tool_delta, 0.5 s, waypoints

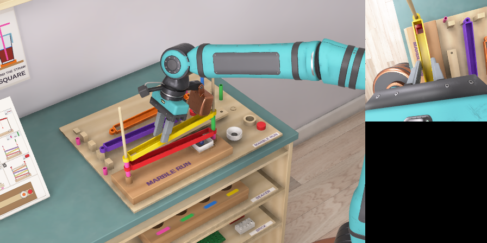R -103 1061 1296, -28 94 -20, -58 0 82, 25. Camera 1209, -3 62 79, 100 4 0

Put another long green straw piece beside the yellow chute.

R509505484500500500515
